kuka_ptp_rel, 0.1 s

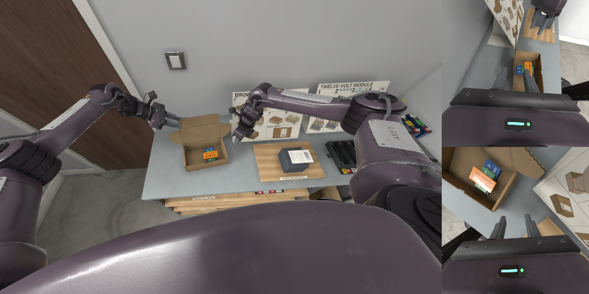R joints 74 44 -92 87 -66 -9 90, 523 -192 163, 9 14 -99, 65 -76 -5, 40. L joints 72 31 -79 54 -62 34 25, 614 81 256, 0 -78 -63, -100 0 1, 34. Torso joints 883. Base. Head -12 58. Camera 125 -14 779, 51 -11 -85, -21 -98 0

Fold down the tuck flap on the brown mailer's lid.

L: PTP_REL {A1 -0.22, A2 -0.53, A3 -0.06, A4 -0.29, A5 0.27, A6 -0.15, A7 0.06}
L: GRIP(0.5)
